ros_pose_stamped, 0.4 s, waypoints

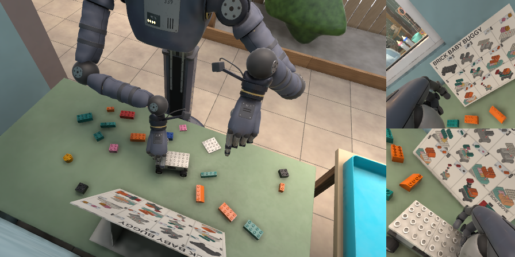R 415 112 54, -2 8 -100, 97 25 0, 37, tips 17 11 110, 16 81 110, 6 45 63, -10 43 56, -22 41 51. L 441 328 335, 0 0 -100, -100 0 0, 48, tips 15 -4 124, 15 -90 125, 6 -44 74, -10 -40 66, -21 -39 59. Base. Camera 831 290 883, -58 -11 -81, -29 96 8
right_pose: {position: {x: 0.4152, y: 0.1121, z: 0.0540}, orientation: {x: -0.613, y: -0.789, z: -0.025, w: 0.030}}
right_gripper: {position: 0.0371}
right_thumb: {thumb_x: 0.0168, thumb_y: 0.0109, thumb_z: 0.1099}
right_index: {index_x: 0.0160, index_y: 0.0810, index_z: 0.1098}
right_middle: {middle_x: 0.0064, middle_y: 0.0451, middle_z: 0.0630}
right_ring: {ring_x: -0.0103, ring_y: 0.0433, ring_z: 0.0564}
right_little: {little_x: -0.0216, little_y: 0.0415, little_z: 0.0511}
left_pose: {position: {x: 0.4407, y: 0.3277, z: 0.3346}, orientation: {x: -0.707, y: 0.707, z: -0.002, w: 0.001}}
left_gripper: {position: 0.0481}
left_thumb: {thumb_x: 0.0149, thumb_y: -0.0038, thumb_z: 0.1242}
left_index: {index_x: 0.0147, index_y: -0.0900, index_z: 0.1248}
left_middle: {middle_x: 0.0062, middle_y: -0.0436, middle_z: 0.0739}
left_ring: {ring_x: -0.0100, ring_y: -0.0404, ring_z: 0.0655}
left_little: {little_x: -0.0214, little_y: -0.0392, little_z: 0.0592}
base: {forward: 0.0000, left: 0.0000, turn_left: 0.000}

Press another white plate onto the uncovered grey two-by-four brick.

right_pose: {position: {x: 0.4157, y: 0.1069, z: 0.0449}, orientation: {x: -0.616, y: -0.787, z: -0.016, w: 0.027}}
right_gripper: {position: 0.0220}
right_thumb: {thumb_x: 0.0168, thumb_y: 0.0138, thumb_z: 0.1099}
right_index: {index_x: 0.0160, index_y: 0.0779, index_z: 0.1098}
right_middle: {middle_x: 0.0064, middle_y: 0.0446, middle_z: 0.0637}
right_ring: {ring_x: -0.0106, ring_y: 0.0427, ring_z: 0.0570}
right_little: {little_x: -0.0215, little_y: 0.0415, little_z: 0.0513}
left_pose: {position: {x: 0.4442, y: 0.3286, z: 0.3333}, orientation: {x: -0.707, y: 0.707, z: -0.001, w: -0.001}}
left_thumb: {thumb_x: 0.0151, thumb_y: -0.0041, thumb_z: 0.1239}
left_middle: {middle_x: 0.0062, middle_y: -0.0436, middle_z: 0.0737}
left_ring: {ring_x: -0.0101, ring_y: -0.0406, ring_z: 0.0650}
left_little: {little_x: -0.0211, little_y: -0.0392, little_z: 0.0591}
base: {forward: 0.0002, left: 0.0000, turn_left: 0.000}
